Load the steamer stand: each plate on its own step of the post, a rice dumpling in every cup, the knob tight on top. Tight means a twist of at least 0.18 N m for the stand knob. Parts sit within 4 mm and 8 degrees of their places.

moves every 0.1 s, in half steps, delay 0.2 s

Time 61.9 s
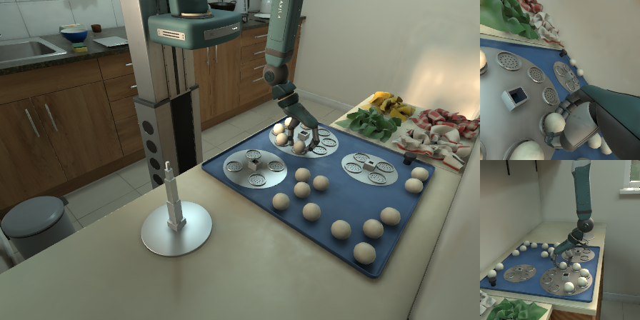C537 R548614434495599491587500451041t515517624i521574625m504573625e521473451

R500498500
R500484500
R499468499
R496458484501506499500
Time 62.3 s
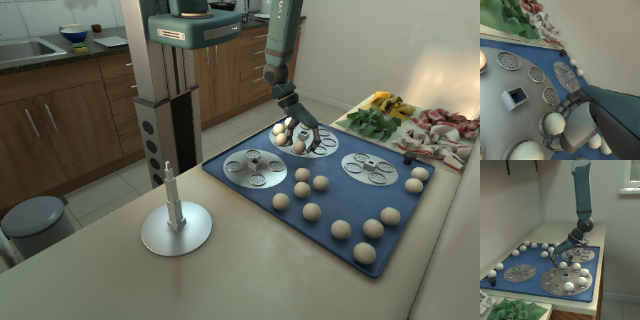C537 R548613434495599491587500451048t515515624i521578625m504578625e521472452

R493458466501512499500
R491472437503518497500
R486490412506526497500
R484498397506530497500
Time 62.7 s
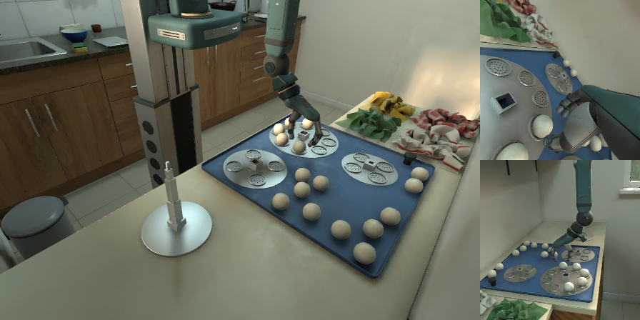C537 R547605429495600492584500446048t515515624i521578625m504578625e515465450

R484500395504528496500
R483500393503528494500
R480500393503528494500
R480504396504524496500
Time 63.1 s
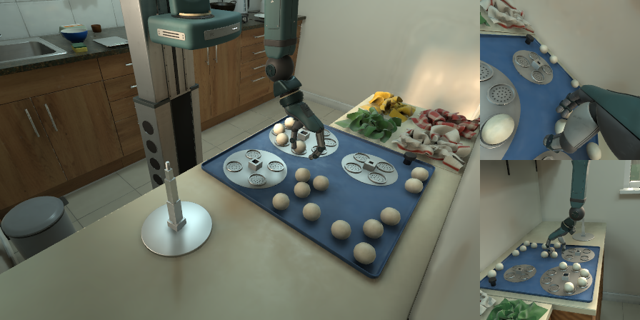C537 R545604407497600497570500429048t515515624i521578625m504578625e508467441

R482510405503520497500
R487514430500514497500
R490514457499508499500
R494508479
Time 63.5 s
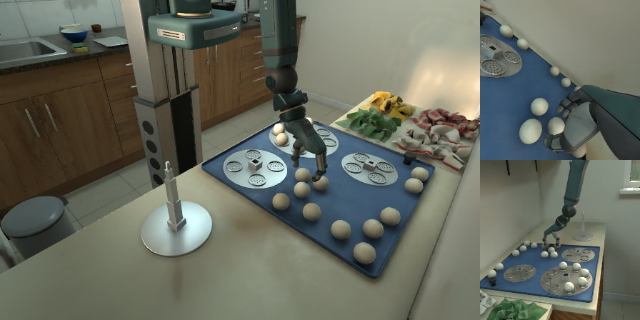C537 R542606386500600501557501418048t515515624i521578625m504578625e503472434

hold
hold
hold
R500512500
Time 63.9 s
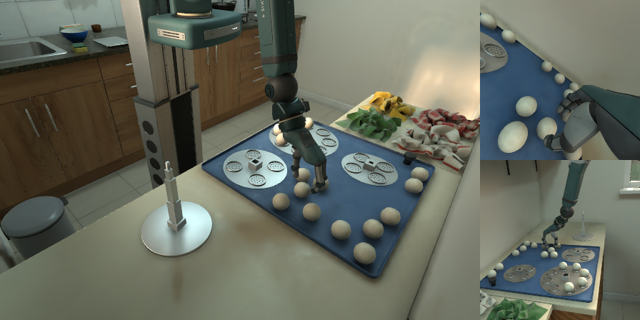C537 R541608382500600500555500417048t515515624i521578625m504578625e502474433

R500526500t500506500i500495500m500495500
R500532503
R500530503
R501518501t500504500i500496500m500496500
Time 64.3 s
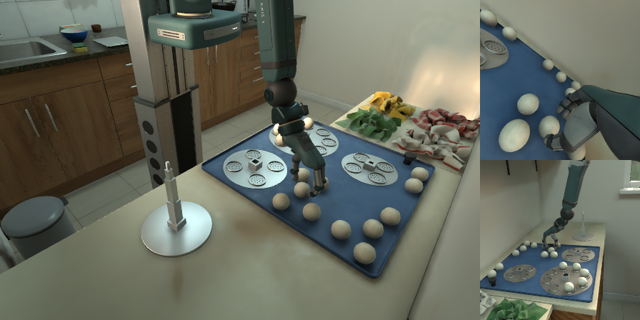C537 R541612383500600500555500417041t515519624i521575625m504575625e503478432

Rt500499500i500496500m500496500
Rm500496500
Ri500502500m500496500
Rm500496500
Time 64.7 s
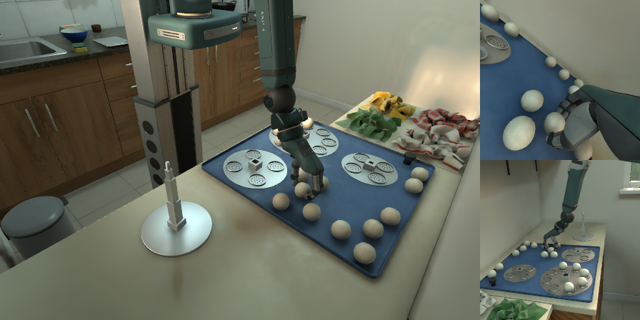C537 R541614383500600500555500417037t515519624i521572625m504570625e504480431

Ri501500500m500501500
Rt501505500i500496500m500500499
hold
R500492500m500499500
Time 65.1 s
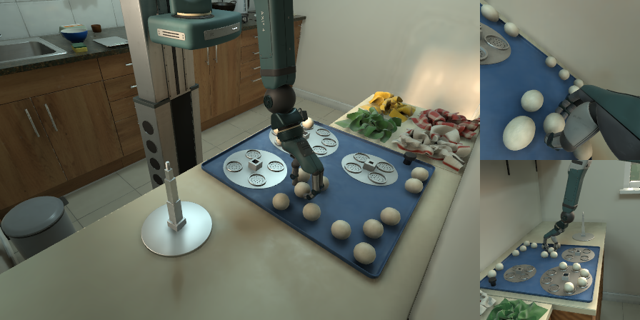C537 R541614383500600500555500417037t515519624i521572625m504570625e504480431

R500476500m500498500
R503456506500498500500i500497499
R508442517500496500500t500504499i500496499
R520452542500492500500m500498500
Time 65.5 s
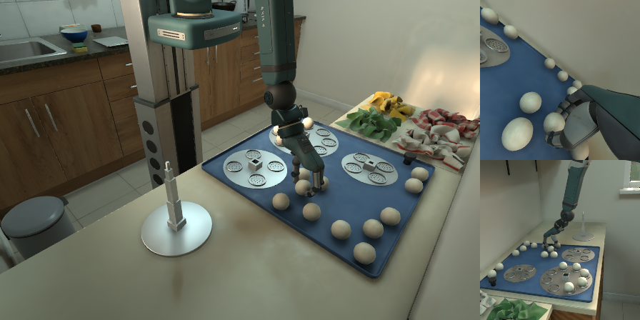C537 R541609383500600500556500417035t515521625i521571625m504569625e503475433

R534474572500486500500
R543492591500482500500
R547496598500480500500
R548496602501478501500
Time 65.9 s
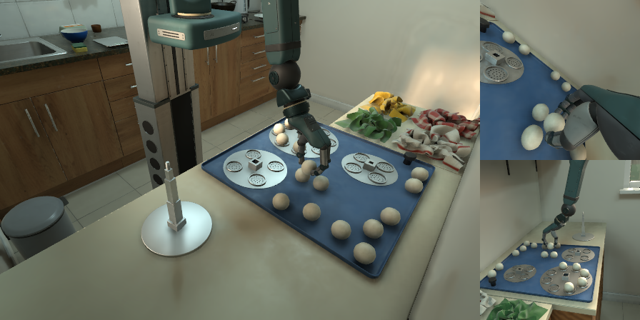C537 R547603397500600500563500423033t515521624i521570625m504569625e507467440

R548498602501476501500
R550498601500476500500
R551498602501476499500
R545506592501480499500
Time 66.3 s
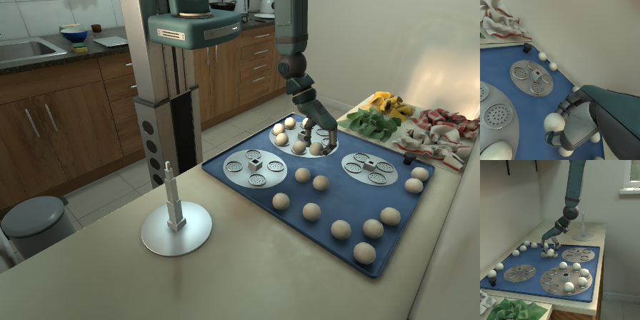C537 R557602418500600499576500435033t515521624i521570625m504568625e515465450

R534522572501484499500
R524534546500490500500
R512538522
R504530507500498500500
